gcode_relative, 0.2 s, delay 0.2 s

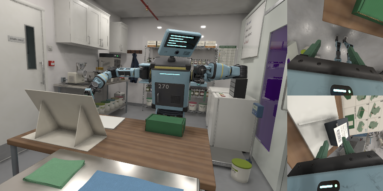R 489 -602 965, 83 15 -54, 54 4 84, 44. L 360 237 1058, 0 0 -100, 0 -100 0, 88. Base. Camera 1658 198 1280, -95 -26 -17, -27 96 4

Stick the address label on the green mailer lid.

T1 G91 G1 X14.0 Y1.0 Z-4.4 A0.0 B0.0 C0.5 S44.3
